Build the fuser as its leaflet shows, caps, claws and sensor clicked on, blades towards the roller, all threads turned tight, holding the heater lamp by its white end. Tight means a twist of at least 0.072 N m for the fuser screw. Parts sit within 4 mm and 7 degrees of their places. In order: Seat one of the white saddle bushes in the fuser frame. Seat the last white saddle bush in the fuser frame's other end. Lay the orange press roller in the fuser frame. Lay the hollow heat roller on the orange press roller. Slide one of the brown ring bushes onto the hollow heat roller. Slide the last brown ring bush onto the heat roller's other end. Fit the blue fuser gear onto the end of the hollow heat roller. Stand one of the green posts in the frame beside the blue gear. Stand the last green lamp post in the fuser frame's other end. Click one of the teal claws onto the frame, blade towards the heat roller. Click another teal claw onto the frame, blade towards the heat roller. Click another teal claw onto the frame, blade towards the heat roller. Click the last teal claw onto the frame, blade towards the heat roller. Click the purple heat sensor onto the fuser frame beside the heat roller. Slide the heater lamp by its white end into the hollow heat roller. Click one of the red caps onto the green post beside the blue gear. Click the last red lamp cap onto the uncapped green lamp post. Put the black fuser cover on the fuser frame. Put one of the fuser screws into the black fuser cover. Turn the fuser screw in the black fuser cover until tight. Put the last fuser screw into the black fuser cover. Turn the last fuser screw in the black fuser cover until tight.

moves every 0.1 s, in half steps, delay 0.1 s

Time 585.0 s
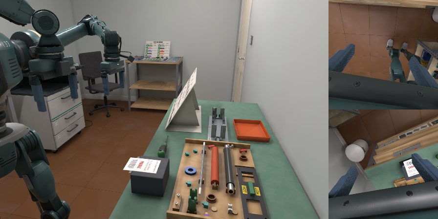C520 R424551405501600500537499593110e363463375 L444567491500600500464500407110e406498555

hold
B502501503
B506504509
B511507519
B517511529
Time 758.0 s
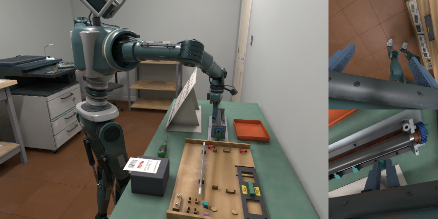C520 R564609520499600500467500406012e523523463 L432567661500600500563500422110e358498660

R497520524500482500500
R499526510
R500520502
hold
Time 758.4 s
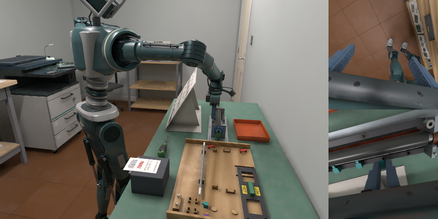C520 R563614524499600500478500402012e526524468 L432567661500600500563500422110e358498660

hold
hold
R500508498
R500516496
R498518498
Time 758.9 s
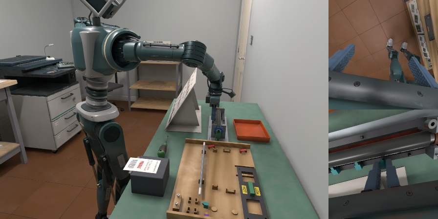C520 R563615524499600500478500403012e527524469 L432567661500600500563500422110e358498660

R500514500
R500512500
R500510500
hold
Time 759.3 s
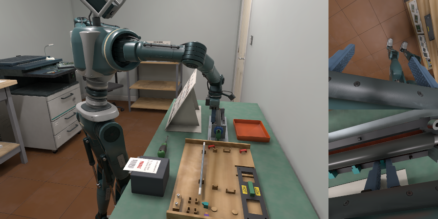C520 R563618524499600500477500403012e527525470 L432567661500600500563500422110e358498660

hold
hold
R500510500
R500516500
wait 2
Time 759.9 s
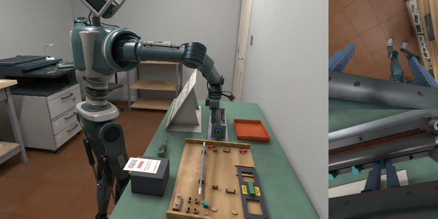C520 R563618524500600500477500403012e527526470 L431566661500600500563500422110e358498660

R498508498
R498502498
R498498500
R500494500
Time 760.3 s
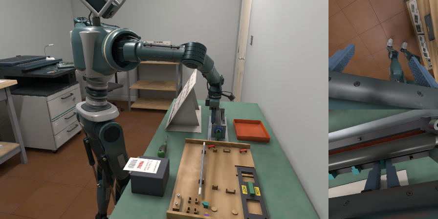C520 R563618524500600500477500403012e527526470 L432567661500600500563500422110e358498660

R500492500
hold
hold
R500492500500500500510
R500492500500500500509
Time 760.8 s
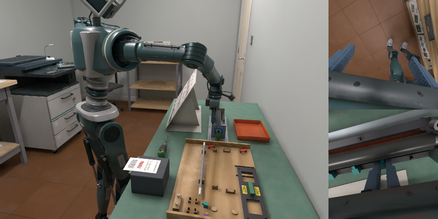C520 R563618524499600500478500403013e527526470 L432567661500600500563500422110e358498659

hold
hold
hold
hold
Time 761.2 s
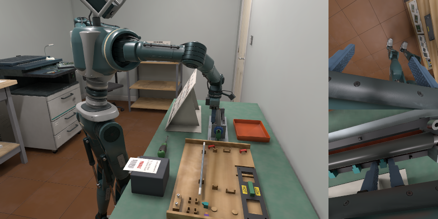C520 R563617524500600500477500403021e527525469 L432567661500600500563500422110e358498660

R498476500
R500454496500502500506
R501454480500512500500
R498472460500524500500
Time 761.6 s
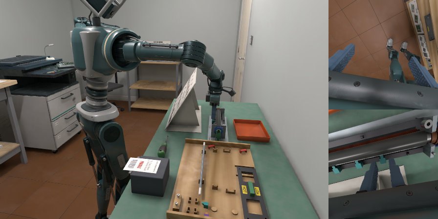C520 R563611523500600500476500403027e526524468 L432567661500600500563500422110e358498660

R498480438500538500500
R498478426500548500500
R496484426500550500500
R492492430500546500500
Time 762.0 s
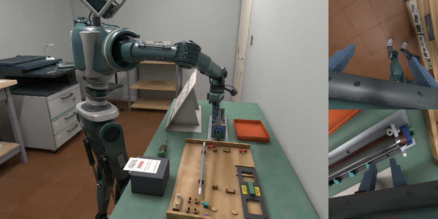C520 R562606510500600500449500414027e520524457 L432567661500600500563500422110e358498660

R487500421500552500500
R483506405500562500500
R478510395498570500500
R476510393498570500500e429520448
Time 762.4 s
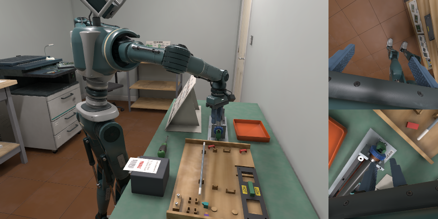C520 R559607492500600500419500441027e509526445 L432567661500600500563500422110e358498660

R474508395500570500500
R474508395502572500500
R470510394500572500500
R470510394498570500500e430516470
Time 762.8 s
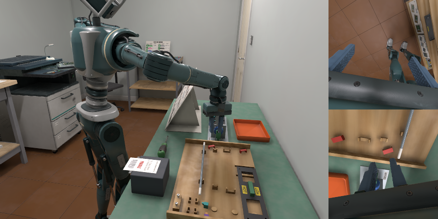C520 R554608470501600501401501490027e494530434 L432567661500600500563500422110e358498660

R470508396498570500500e433516476
R470508396500572502500e437512480
R470510396500572500500e441508483
R470510396500570500500e445508487
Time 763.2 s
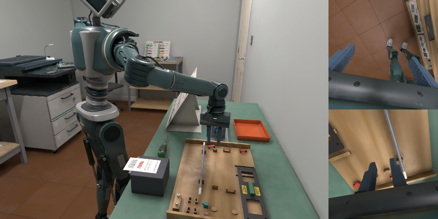C520 R547610447500600500409500541027e479533429 L432567661500600500563500422110e358498660

R470508396500570500500e453510491
R470508396500572500500e462510494
R470508396500572500500e470508496
R472508395498570500500e478508499
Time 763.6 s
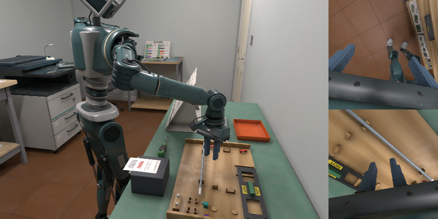C520 R540612425500600500441500581027e469535427 L432566661500600500563500422110e358498659

R474508397498568500500e488508499
R474510401500566500500e496508500
R477512409500560500500e502512502
R479516419500554500500e510514503
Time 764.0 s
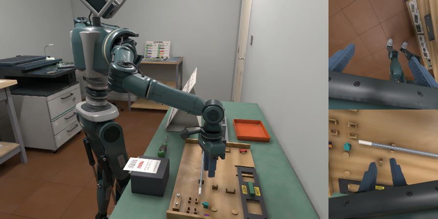C520 R534614404500600500487500599027e466537426 L432567661500600500563500422110e358498659

R482524425498550500500e518518505
R484530431498548500500
R487528443500538500500
R492524458500528500500
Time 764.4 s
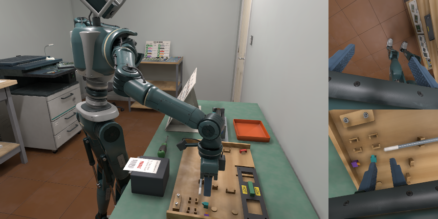C520 R530619389500600500523500597027e469540428 L432567661500600500563500422110e358498659

R497518478498514500500
R500514492
hold
R500502500500500500500
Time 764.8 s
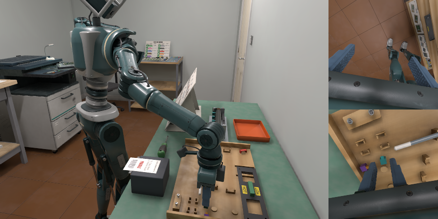C520 R529623385500600500532500595027e473543429 L432567661500600500563500422110e358498659

hold
hold
R500506500500502500500
R498514500500504500500
R500522500500504500500
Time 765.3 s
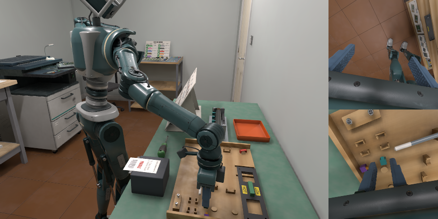C520 R529624385500600500533500595027e474543429 L432567661500600500563500422110e358498659

R500524500
R500516500
hold
hold
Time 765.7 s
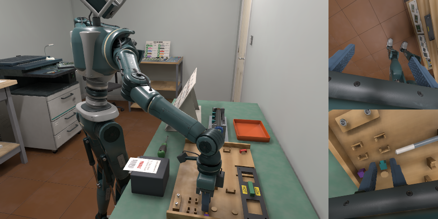C520 R529627385500600500534500594027e475546430 L432567661500600500563500422110e358498659

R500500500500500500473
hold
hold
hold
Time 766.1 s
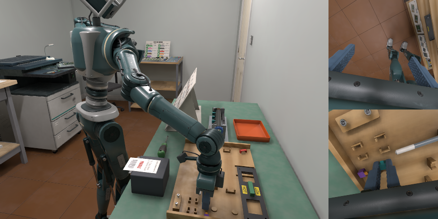C520 R529627385500600500534500594013e475546430 L432567661500600500563500422110e358498659

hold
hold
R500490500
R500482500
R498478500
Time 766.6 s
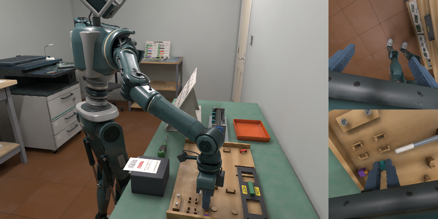C520 R529626385500600500534500594012e475545430 L432567661500600500563500422110e358498659

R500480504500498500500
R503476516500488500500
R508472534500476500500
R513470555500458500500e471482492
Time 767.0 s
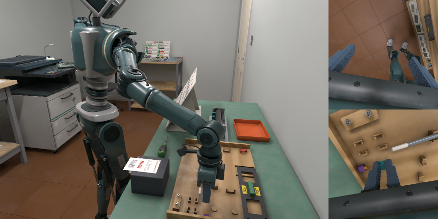C520 R530621387500600499528501596013e472542429 L432567661500600500563500422110e358498659

R518474575500444500500e473482491
R521478589500434500500e480484493
R521484595502430502500e488486497
R524486599502428502500e498490498
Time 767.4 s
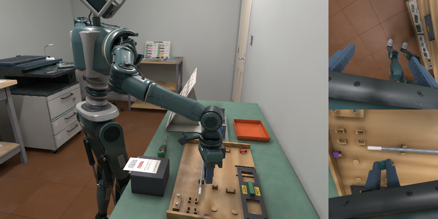C520 R534616403500600499487501599012e466538427 L432567661500600500563500422110e358498660

R524488599502426500500e506490500
R524490597500426500500e508488500
R522490597500428500500e518490501
R522490597500428500500e526492503
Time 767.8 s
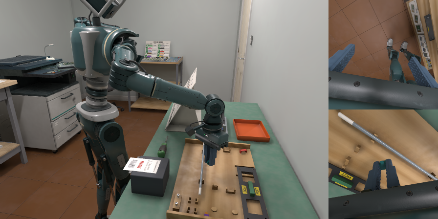C520 R539614424500600499438501579012e467535426 L431567661500600500563500422110e358498659

R524488597502428500500e530490504
R524490597502428502500e539492508
R524490597500428502500e545492509
R524490597500428500500e547494511
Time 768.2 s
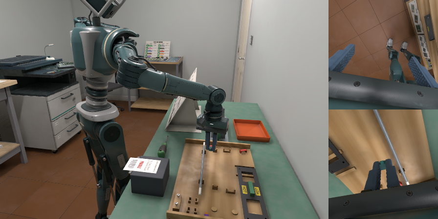C520 R544611444500600499407500537012e473533427 L432566661500600500563500422110e358498660

R522490597500428500500
R522490597502428500500
R524490597502428500500
R524490597500428500500
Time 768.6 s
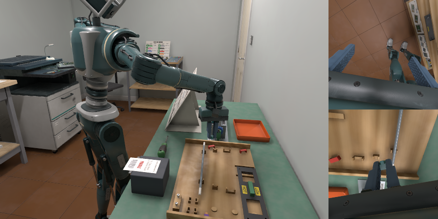C520 R549609464500600500401500484012e485531430 L432567661500600500563500422110e358498660

R524488597500428500500
R522488597500426500500
R522488597502428500500
R523490595502430500500
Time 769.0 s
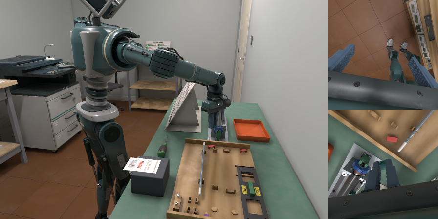C520 R554607485500600499423499436012e499528437 L432567661500600500563500422110e358498660

R523492591500432500500
R519498579500440500500
R514504565500452500500
R511518549502462500500e538490542
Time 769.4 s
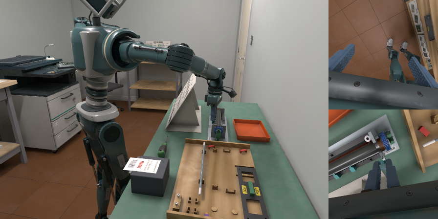C520 R558606503499600499460499408012e512526448 L432567661500600500563500422110e358498659

R510532539502470500500
R507538524500482500500
R501538510
R500522502
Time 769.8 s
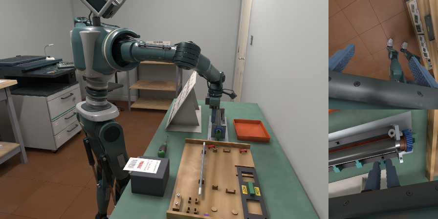C520 R560613510499600499477499403012e519524456 L432567661500600500563500422110e358498660

R500508500502500498500
R500500500
R500500498500500500500
hold
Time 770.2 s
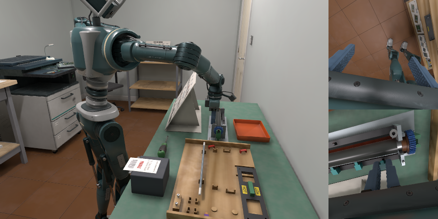C520 R560615510500600500478500403012e520525457 L432567661500600500563500422110e358498660

R500506500
R500514500498500502500
R500516498
R500512500
